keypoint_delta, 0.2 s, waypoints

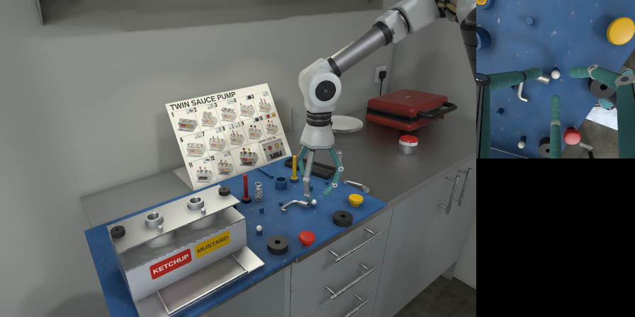R 183 462 720, 0 100 0, 46 0 -89, 46, tips 0 -29 199, 26 15 200, -25 15 199. Base. Camera 525, -2 43 90, 100 6 0

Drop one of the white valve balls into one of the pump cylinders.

R502503501502500497498500505t500500500i500500500m501500500 B500500500
